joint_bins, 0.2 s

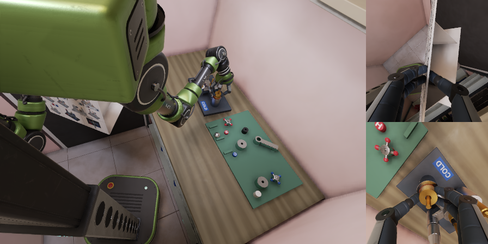R joints 29 25 84 -39 -96 -111, 521 -547 965, 0 0 -100, 30 96 0, 25, tips 0 -20 144, 12 22 146, -12 21 146. L joints -8 -4 142 -5 -103 160, 406 223 1072, -4 29 -96, 94 -32 -13, 0, tips 0 7 144, 12 -6 146, -12 -7 146. Torso joints 702. Base. Camera -175 -321 1671, 56 -4 -82, 5 -100 8

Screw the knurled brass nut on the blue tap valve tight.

128 131 123 125 119 142 20 128 128 128 128 128 128 128 128 128 128 128 128 128 128 128 0 128 128 128 128 128 128 128 128 128 128 128 128 128
